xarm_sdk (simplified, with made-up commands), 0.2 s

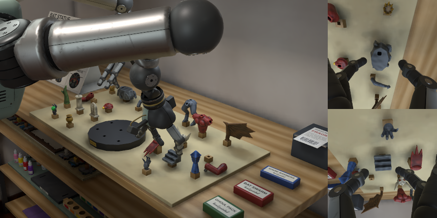R 458 -252 81, 34 0 -94, 0 100 0, 54, tips 0 -37 145, 23 102 130, 0 34 146, -23 102 130. L 677 230 88, 0 0 -100, 100 1 0, 65, tips 0 43 145, 23 -103 129, 0 -40 147, -23 -103 129. Base. Camera -264 -1044 638, 61 69 -39, 75 -66 0
right.set_servo_cartesian([457.8, -252.0, 81.5, 179.9, 19.8, 179.9])
right.set_gripper_position(366)
right.move_thumb(0.0, -37.4, 144.9)
right.move_index(23.0, 101.9, 129.9)
right.move_middle(0.0, 34.5, 146.4)
right.move_ring(-23.0, 101.9, 129.9)
left.set_servo_cartesian([676.8, 230.2, 88.0, -179.9, 0.1, 90.3])
left.set_gripper_position(437)
left.move_thumb(0.0, 42.7, 145.2)
left.move_index(23.0, -103.1, 128.6)
left.move_middle(0.0, -39.8, 146.8)
left.move_ring(-23.0, -103.1, 128.6)
base.move(0.0, 0.0, 0.0)

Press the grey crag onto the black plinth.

right.set_servo_cartesian([457.8, -251.6, 82.4, 179.9, 19.8, 180.0])
right.set_gripper_position(367)
right.move_thumb(0.0, -36.9, 144.8)
right.move_index(23.0, 103.4, 129.2)
right.move_middle(0.0, 35.0, 146.4)
right.move_ring(-23.0, 103.4, 129.2)
left.set_servo_cartesian([676.8, 230.4, 88.1, -179.9, 0.1, 90.3])
left.set_gripper_position(438)
left.move_thumb(0.0, 42.2, 145.2)
left.move_index(23.0, -102.4, 128.9)
left.move_middle(0.0, -40.2, 146.9)
left.move_ring(-23.0, -102.4, 128.9)
base.move(0.0, 0.2, 0.0)
